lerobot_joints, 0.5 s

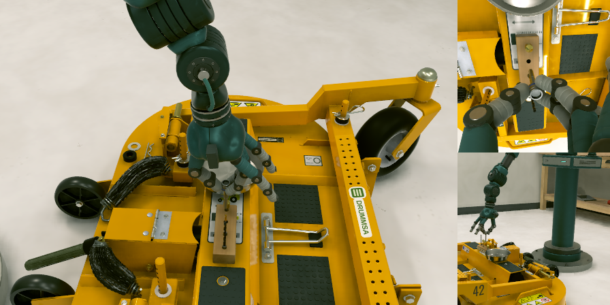R joints -7 98 54 0 19 7, 695 85 336, 14 2 -99, 99 0 14, 5, tips 0 -14 144, 35 83 143, 12 9 146, -12 9 146, -35 83 143. Camera 711 -503 910, -1 76 -65, 100 4 3
{"j1.pos": -7.3, "j2.pos": 98.5, "j3.pos": 54.0, "j4.pos": 0.1, "j5.pos": 19.3, "j6.pos": 7.3, "grip.pos": 4, "thumb_x.pos": 0.0, "thumb_y.pos": -13.8, "thumb_z.pos": 143.7, "index_x.pos": 34.5, "index_y.pos": 82.6, "index_z.pos": 143.2, "middle_x.pos": 11.5, "middle_y.pos": 9.3, "middle_z.pos": 146.2, "ring_x.pos": -11.5, "ring_y.pos": 9.0, "ring_z.pos": 146.1, "little_x.pos": -34.5, "little_y.pos": 82.6, "little_z.pos": 143.2}

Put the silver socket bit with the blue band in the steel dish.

{"j1.pos": -8.1, "j2.pos": 98.0, "j3.pos": 55.3, "j4.pos": 0.2, "j5.pos": 17.3, "j6.pos": 3.3, "grip.pos": 0, "thumb_x.pos": 0.0, "thumb_y.pos": -7.0, "thumb_z.pos": 141.3, "index_x.pos": 34.5, "index_y.pos": 77.7, "index_z.pos": 145.0, "middle_x.pos": 11.5, "middle_y.pos": 3.6, "middle_z.pos": 143.4, "ring_x.pos": -11.5, "ring_y.pos": 3.5, "ring_z.pos": 144.1, "little_x.pos": -34.5, "little_y.pos": 77.7, "little_z.pos": 145.0}
